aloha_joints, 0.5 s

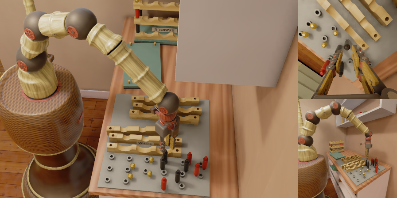R joints 16 25 31 73 0 50 19, 660 -185 142, 1 0 -100, 58 81 0, 28. Torso joints 234. Base. Camera 780 -1079 1484, -14 64 -76, 98 21 -1
[0.286, 0.439, 0.550, 1.276, -0.001, 0.864, 0.336, 0.21, 0.234, 0.000, 0.000, 0.000]

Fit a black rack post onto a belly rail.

[0.284, 0.463, 0.574, 1.282, -0.001, 0.812, 0.338, 0.21, 0.234, 0.000, 0.000, 0.000]
